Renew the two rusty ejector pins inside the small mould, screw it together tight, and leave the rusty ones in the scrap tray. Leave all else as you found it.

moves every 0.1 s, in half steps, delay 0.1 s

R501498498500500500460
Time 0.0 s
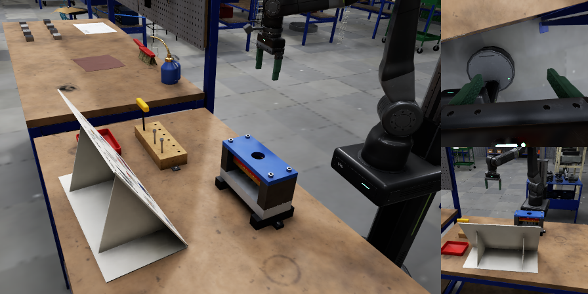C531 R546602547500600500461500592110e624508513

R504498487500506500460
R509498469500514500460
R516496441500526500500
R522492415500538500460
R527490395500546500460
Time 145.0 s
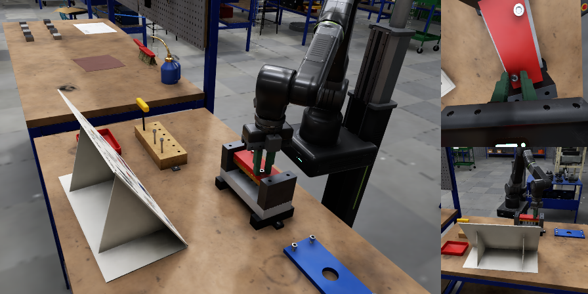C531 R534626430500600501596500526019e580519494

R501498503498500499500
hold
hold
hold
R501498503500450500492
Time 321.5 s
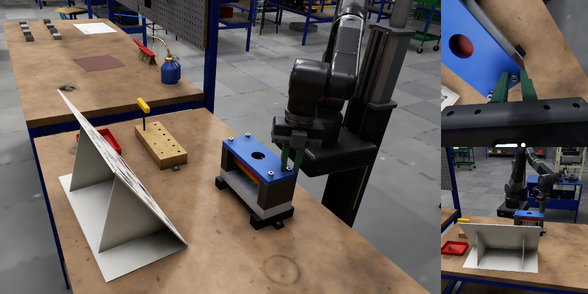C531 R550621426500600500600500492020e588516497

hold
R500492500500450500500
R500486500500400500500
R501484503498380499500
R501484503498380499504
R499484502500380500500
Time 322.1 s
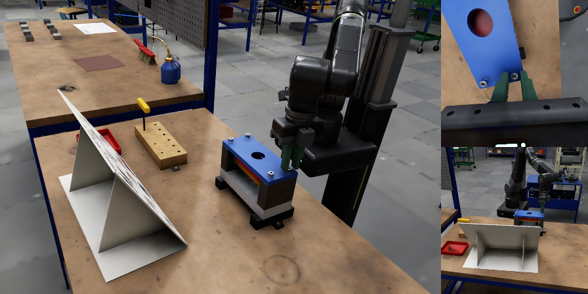C531 R550619426500600500588500548020e588516498

R499486502500380500500
R497488501500378500500
R494488499500378500500
R491492496500378500500
R489496495500380500500
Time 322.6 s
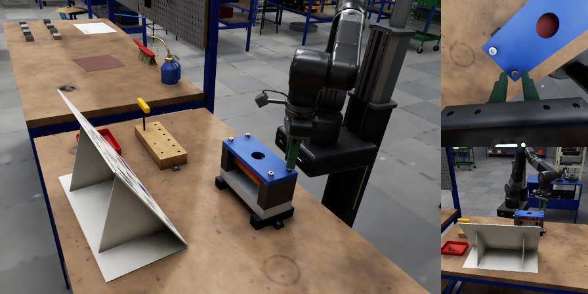C531 R549615426500600500496500600024e588515499

R488498496500380500500
R488498496500380500500
R488498496500378500500
R489498495500378500500
R489498495500380500500
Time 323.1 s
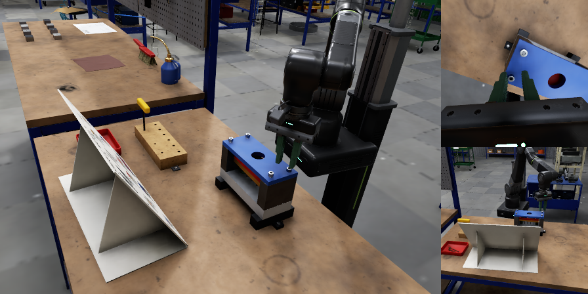C531 R546615424500600500409500541024e587517497

R489498495500380500500
R488498496500378500500
R488498496498378499500
R488498496498380499500
R489498495499380502500
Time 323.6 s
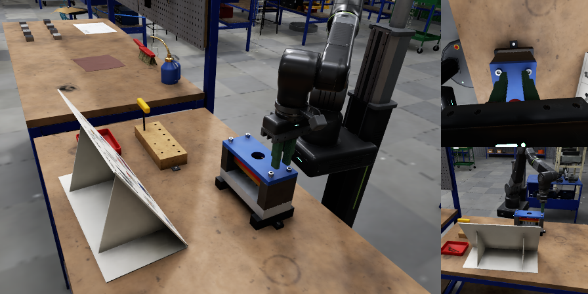C531 R542615422501600500423501436024e585518495

R489498495499378502500
R491498496500378500500
R488498496500380500500
R488498496498380499500
R488496496498380499500
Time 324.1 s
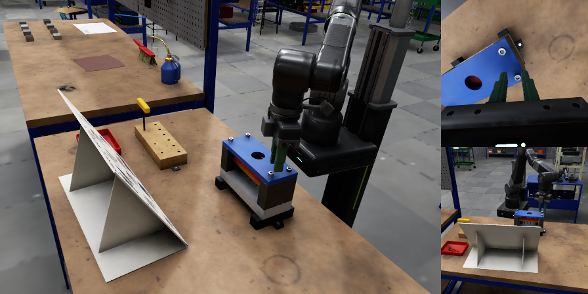C531 R540615420500600501522501403024e584519493

R491498496500390500500
R495498497499430502500
hold
R501498503500496500500
hold
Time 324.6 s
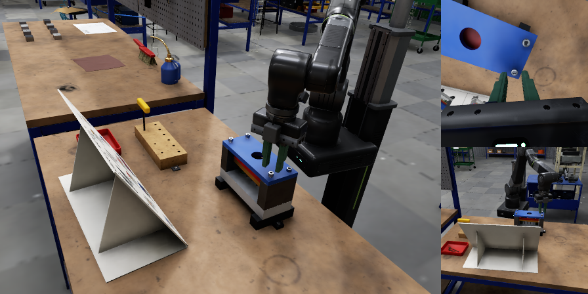C531 R537614419500600500583500444024e583520492

R501498503
hold
hold
hold
R503498504
hold
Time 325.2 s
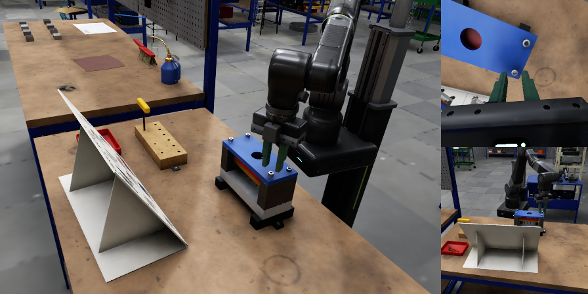C531 R537614419500600501583500444024e583520492

hold
hold
R501512503
R501524503
R499526502
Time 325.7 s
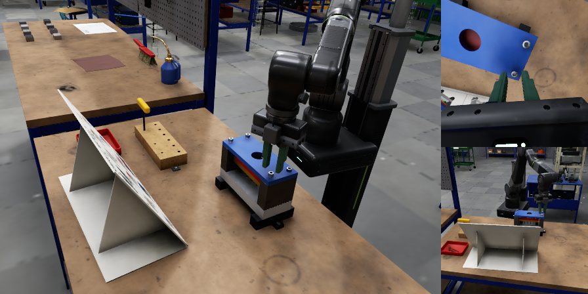C531 R538616419500600501583500444024e583520492

R501518503
R501510503
hold
hold
R501498503498500499485
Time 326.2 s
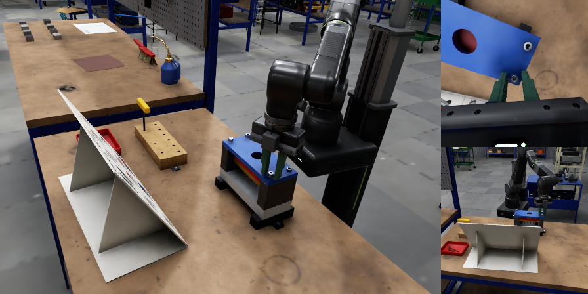C531 R537620419500600501583500444024e582521490

hold
hold
hold
hold
hold
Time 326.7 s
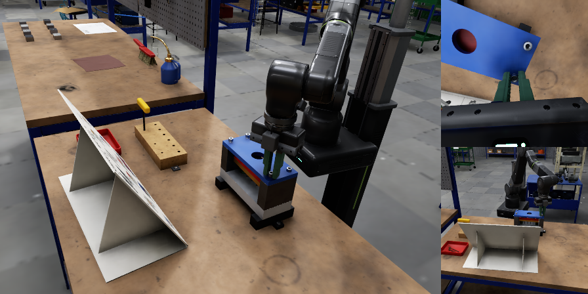C531 R538620419500600500583500444012e582521490

hold
hold
R501498503500500500490
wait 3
R501498503499550502500
R501498503500600500500
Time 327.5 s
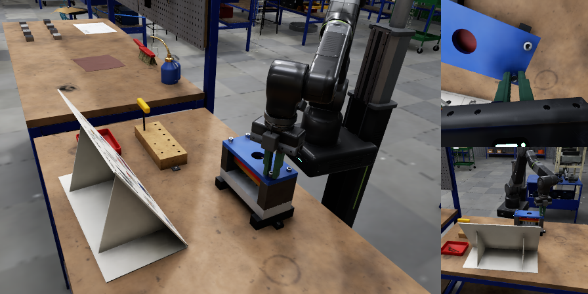C531 R538620419500600500581500441012e582521490

R501498503500620500500
R501498503502620501500
R500498504500622500500
R500496504500622500500
R500496504500622500500
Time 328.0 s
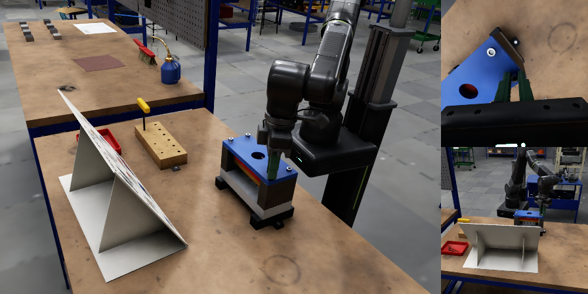C531 R538620419500600499484499401012e582521490

R500496504500622500500
R500496504501622498500
R500496504501622498500
R501496507502622501500
R501496507502622501500
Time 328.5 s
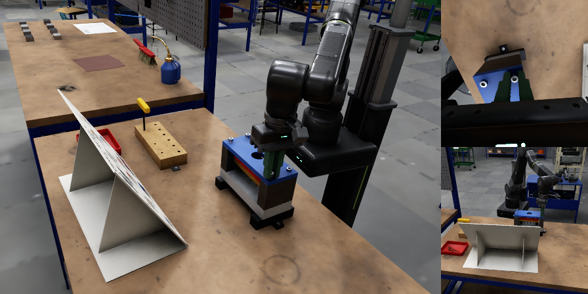C531 R537620419500600499402500482012e582521490

R501496507501622498500
R502496505501624498500
R502496505501624498500
R504494506501622498500
R504494506500622500500
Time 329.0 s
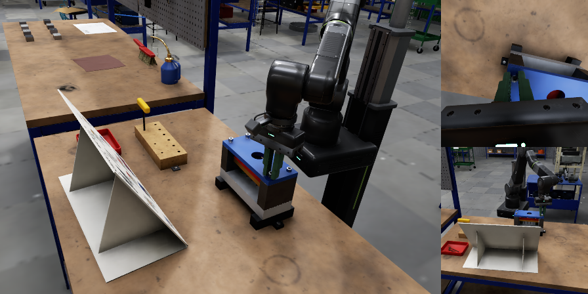C531 R537620419500600500433500574012e582521490

R504494506500622500500
R504494506501622498500
R504494504501622498500
R504494504501622498500
R503494504500622500500
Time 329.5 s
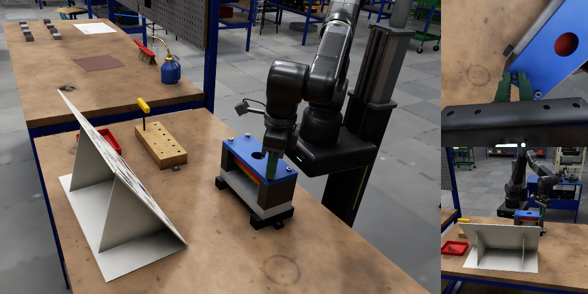C531 R537620419500600500548500588012e582521490

R503494504500622500500
R503494504500622500500
R503494504498622499500
R503494504500614500500
R503494504500572500500
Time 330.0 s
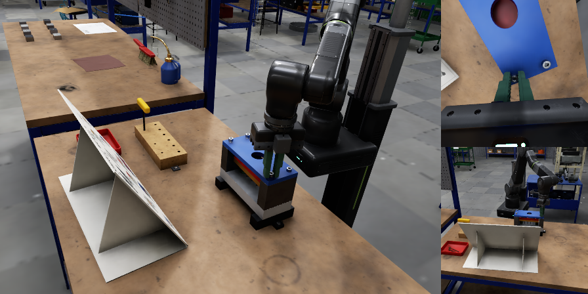C531 R537620419500600500600500498012e582521490

R501492503500528500500
hold
hold
R501492503500498500510
R501492503500498500507
hold
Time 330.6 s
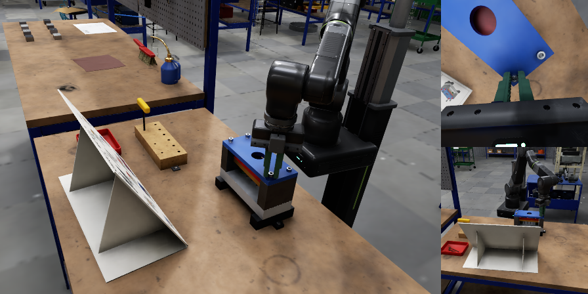C531 R537620419500600500599500485012e582521490

hold
R503496504
hold
R502500501500492500500
R501500503500452500500
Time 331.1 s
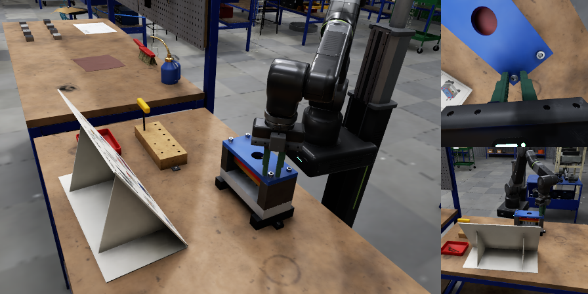C531 R537619419500600500599500486019e582521490

R501500503500406500500
R501500503500382500500
R501498503498378499500
R501498503498378499500
R501498503500378500500
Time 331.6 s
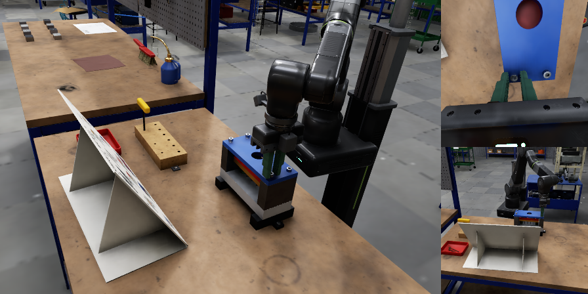C531 R537620419500600500572500569019e582521490

R501498503500378500500
R501498503500378500500
R501498503500378500500
R501498503500378500500
R501498503500378500500
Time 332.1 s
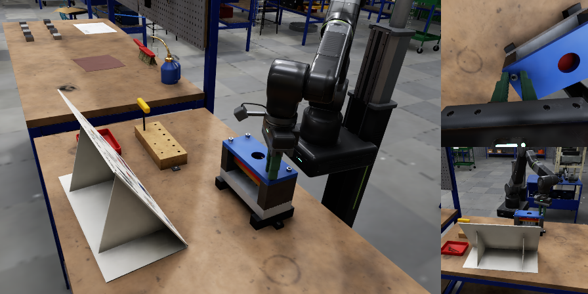C531 R538620419500600500480500598019e582521490

R501498503500378500500
R501500503500378500500
R501500503500378500500
R501498503500378500500
R501498503500378500500
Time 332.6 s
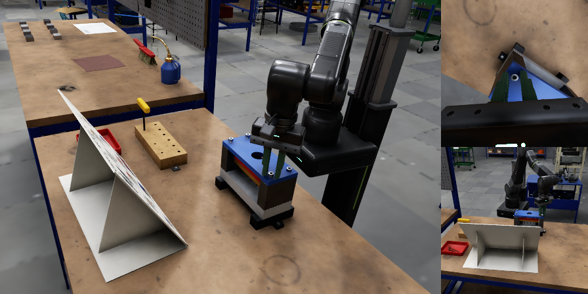C531 R538620419500600500403500524019e582521490

R501498503500378500500
R501498503500378500500
R501498503498376499500
R501498503498376499500
R501500503500378500500
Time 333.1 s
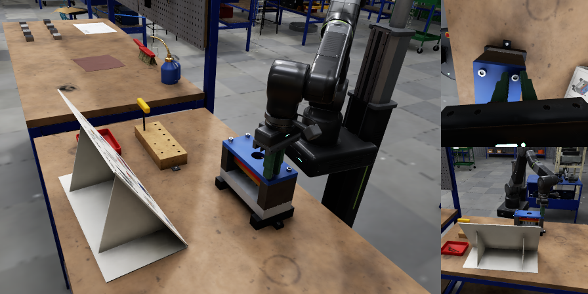C531 R538620419500600500446500416019e582521490

R501500503499378502500
R501498503500378500500
R501498503500378500500
R499498502500378500500
R501498503500386500489
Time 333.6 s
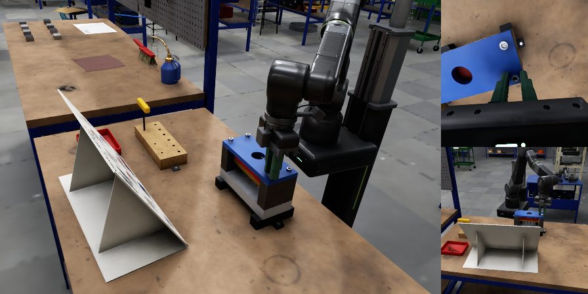C531 R538620419500600500552500415019e582521490

R501498503498428499500
R501498503498472499500
hold
R501498503500510500500
R501498503500552500500
